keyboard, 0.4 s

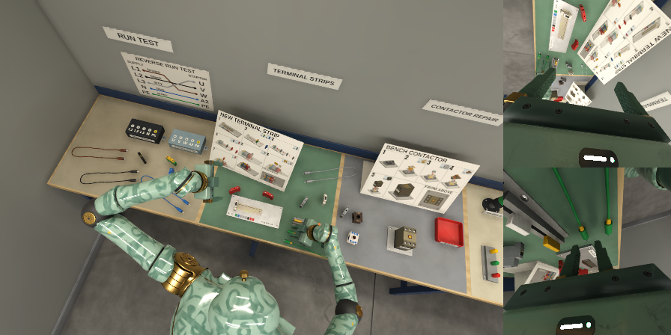R 244 1367 303, -53 82 23, -39 1 -92, 28. L -78 989 395, 44 83 35, 0 -39 92, 110. Base. Camera 1415, 3 91 42, 100 -4 0

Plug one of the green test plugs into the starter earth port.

R> d1 f5 w1 q2
